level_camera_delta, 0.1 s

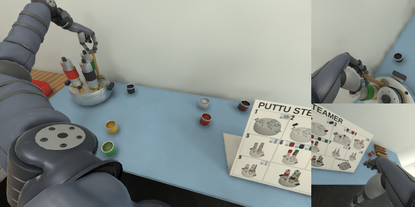R 565 276 -31, 0 100 0, 64 0 77, 96, tips 15 -12 123, 21 106 124, 4 106 125, -13 107 122, -28 104 102. L -328 268 652, -1 100 0, -63 -1 -77, 6, tips 15 -35 124, 23 -57 126, 6 -55 126, -10 -42 58, -22 -42 52. Base. Head 40 45. Camera 540, 0 71 71, 100 0 0

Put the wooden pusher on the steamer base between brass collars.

Rt500500500 L500504499500500498494t500492498i499504498m500504498r500501501l500500500 B500500500
